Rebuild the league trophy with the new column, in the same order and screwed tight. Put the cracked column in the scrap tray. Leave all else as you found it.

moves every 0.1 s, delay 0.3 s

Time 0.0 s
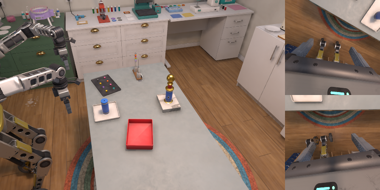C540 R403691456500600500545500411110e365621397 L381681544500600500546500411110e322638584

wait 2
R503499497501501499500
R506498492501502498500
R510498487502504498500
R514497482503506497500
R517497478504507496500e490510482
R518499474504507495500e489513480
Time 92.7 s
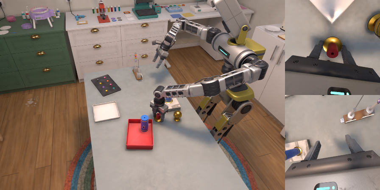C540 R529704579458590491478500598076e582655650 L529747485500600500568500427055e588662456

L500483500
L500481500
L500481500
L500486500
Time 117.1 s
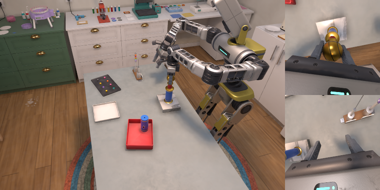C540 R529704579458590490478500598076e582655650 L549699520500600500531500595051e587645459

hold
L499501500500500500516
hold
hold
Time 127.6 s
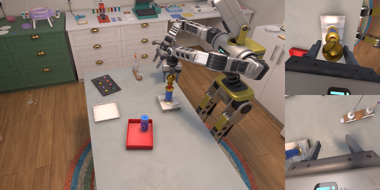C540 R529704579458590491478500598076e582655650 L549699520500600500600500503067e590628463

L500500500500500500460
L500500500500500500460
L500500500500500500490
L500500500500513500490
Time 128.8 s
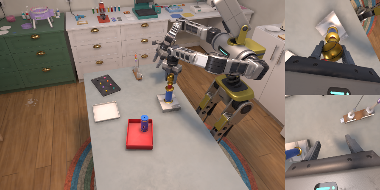C540 R529704579458590491478500598076e582655650 L549699520500600500564500423051e589633461

L500500500500556500500
L500500500500556500500
L500501500500556500500
L500501500500555500500e499503500
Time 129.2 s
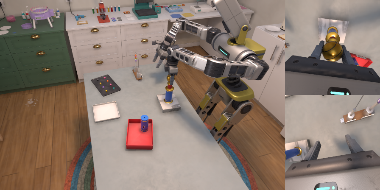C540 R529704579458590491478500598076e582655650 L549699520500600500487500401051e589637460

L500501500500555500500
L500501500500556500500
L500501500500556500500
L500501500500556500500
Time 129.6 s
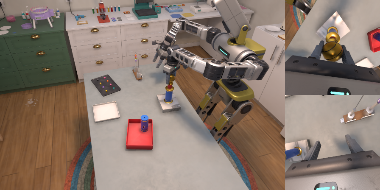C540 R529703579458590491478500598076e582655650 L549699520500600500424500435051e588639460

L500501500500556500500
L500501500500556500500
L500501500500555500500
L500501500500555500500
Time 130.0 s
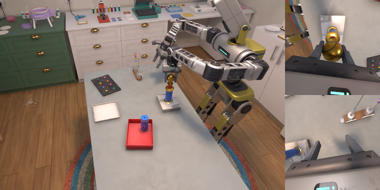C540 R529704579458590491478500598076e582655650 L549699520500600500403500522051e588642459

L500501500500556500500
L500501500500556500500
L500501500500556500500
L500501500500556500500e500501500
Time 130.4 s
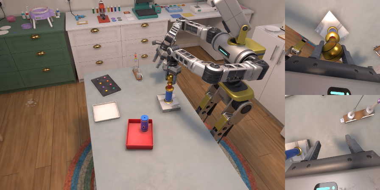C540 R529704579458590490478500598076e582655650 L549699520500600500450500587051e588644459

L500501500500556500500
L500501500500543500500
L500501500500521500500
hold
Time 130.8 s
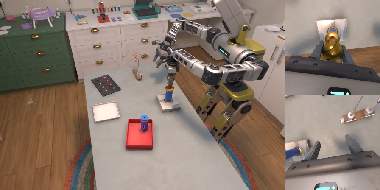C540 R529704579458590491478500598076e582655650 L549699520500600500531500595051e587645459

hold
L500501500500500500516
hold
hold
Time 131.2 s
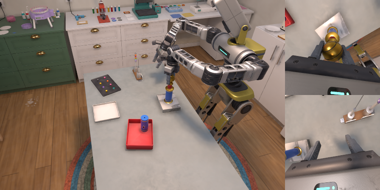C540 R529704579458590491478500598076e582655650 L549699520500600500557500582051e587645459

hold
L500500500500496500500
L499500500500476500500
L499500500500456500500
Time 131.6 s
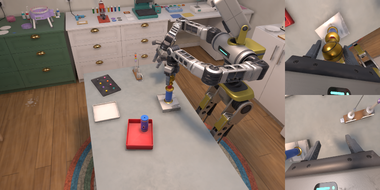C540 R529704579458590491478500598076e582655650 L549699520500600500557500582067e587646459

L500499500500447501500
L501499500500445501500
L500500499500444500500
L500501500501444500500e501494500
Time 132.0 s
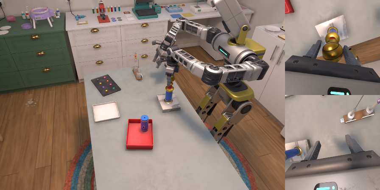C540 R529704579458590491478500598076e582655650 L549700520500600500527500596067e587645459

L500500500501444500500
L500499500500444500500
L500500500500444500500
L500500501500445500500
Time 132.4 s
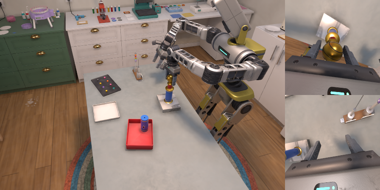C540 R529704579458590491478500598076e582655650 L549700520499600500439500579067e588643459

L500500500501445500500
L500500500501444500500
L500500499500444500500
L500500500500445500500e501491502
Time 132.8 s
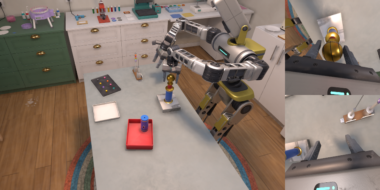C540 R529704579458590491478500598076e582655650 L549699520500600500402500518067e588641459

L500500501500445500500
L500499500500444500500
L500500500500444500500
L500500500500445500500
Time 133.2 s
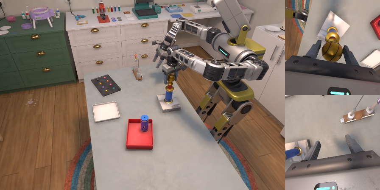C540 R529704579458590491478500598076e582655650 L549699520500600500427500432067e588638460

L500500500500445500500
L500500500500444500500
L500500500500444500500
L500499500500445500500
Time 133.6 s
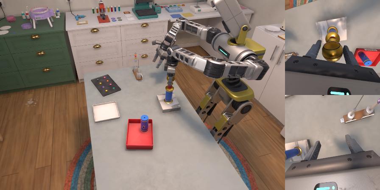C540 R529704579458590491478500598076e582655650 L549699520500600500501500400067e589636460

L500500500500445500500
L500500500500444500500e502488505
L500500500500444500500
L500499500500448500500
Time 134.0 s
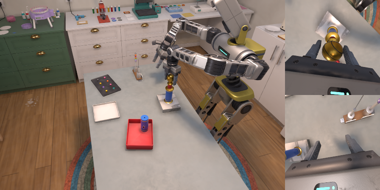C540 R529704579458590491478500598076e582655650 L549699520500600500567500426067e589633461

L501500500500468500500
L500500500500488500500
hold
L500500500500500500460
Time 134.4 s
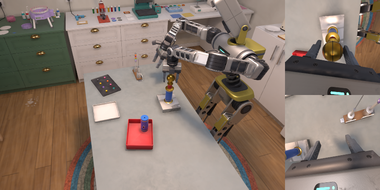C540 R529704579458590491478500598076e582655650 L549699520500600500600500498067e590629463

L500500500500501500460
L500500500500501500460
L500500500500500500490
L500500500500503500490
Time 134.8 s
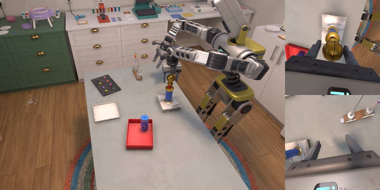C540 R529704579458590491478500598076e582655650 L549699520500600500600500509052e590628463

L500500500500521500490
L500500500500540500500
L500500500500548500500
L500500500500549500500
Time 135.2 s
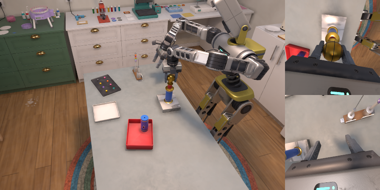C540 R529704579458590491478500598076e582655650 L549699520500600500600500507051e590628463

L500500500500550500500
L500501500500550500500
L500501500500549500500
L500501500500549500500
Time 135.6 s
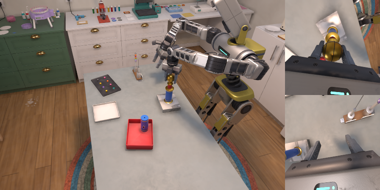C540 R529704579458590491478500598076e582655650 L549699520500600500583500445051e590632462

L500501500500550500500
L500501500500550500500
L500501500500550500500
L500501500500550500500
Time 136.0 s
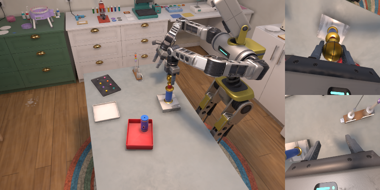C540 R529704579458590490478500598076e582655650 L549699520500600500524500403051e589635460

L500501500500550500500
L500501500499548500500e500501500
L500501500499543500500
L500501500500538500500
